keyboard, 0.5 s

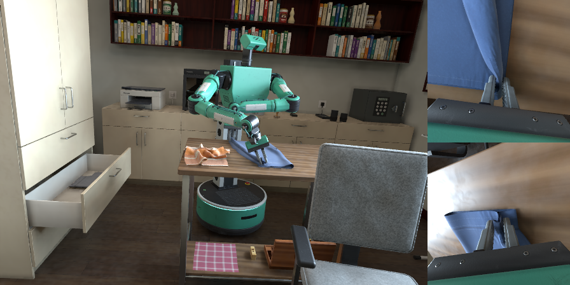R 280 444 1350, 42 91 0, -91 42 2, 19. L 144 448 1774, 0 100 0, -100 0 1, 14. Base. Camera 909, 2 26 97, 100 -6 0

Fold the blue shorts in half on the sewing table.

R> a33 w1 L> a26 r1 w1 z3
